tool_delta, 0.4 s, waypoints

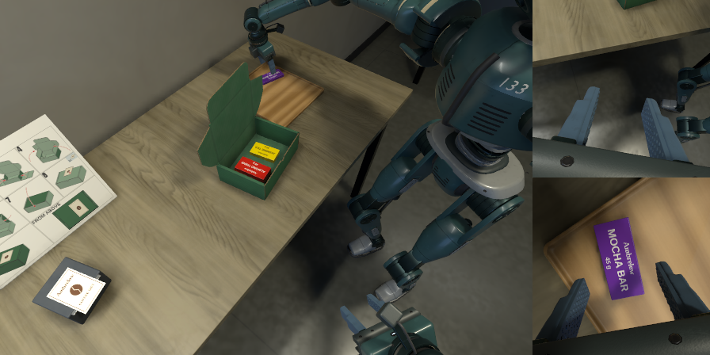R -10 791 1102, 22 96 14, 53 0 -85, 69. L 155 614 148, -29 68 67, 92 1 38, 45. Base. Camera 863, -2 81 58, 100 2 0

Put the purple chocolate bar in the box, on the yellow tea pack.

R503503556 L500500500 B500500500
